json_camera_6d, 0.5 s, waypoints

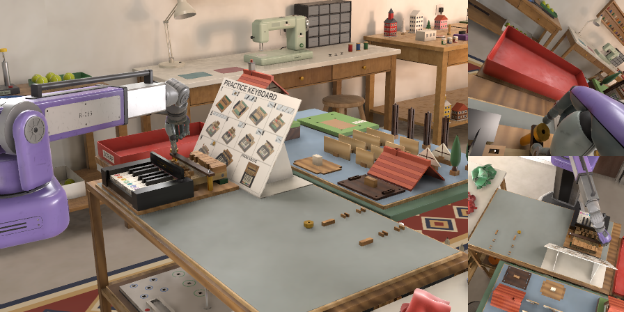R -189 -25 2067, 4 95 30, -12 -29 95, 16, tips 15 23 121, 15 72 123, 6 36 87, -9 31 79, -18 32 70. Base. Camera 714, -4 -95 -31
{"arm": {"position": [-0.189, -0.025, 2.067], "rotation": [-0.992, 0.077, -0.098, -0.116, -0.292, 0.949], "gripper": 0.016, "thumb": [0.015, 0.023, 0.121], "index": [0.015, 0.072, 0.123], "middle": [0.006, 0.036, 0.087], "ring": [-0.009, 0.031, 0.079], "little": [-0.018, 0.032, 0.070]}, "base": [0.000, 0.000, 0.000]}

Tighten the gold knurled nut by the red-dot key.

{"arm": {"position": [-0.189, -0.027, 2.069], "rotation": [-0.277, 0.307, -0.911, -0.960, -0.053, 0.275], "gripper": 0.016, "thumb": [0.015, 0.024, 0.121], "index": [0.015, 0.073, 0.123], "middle": [0.006, 0.036, 0.087], "ring": [-0.009, 0.031, 0.078], "little": [-0.018, 0.032, 0.071]}, "base": [0.000, 0.001, 0.000]}
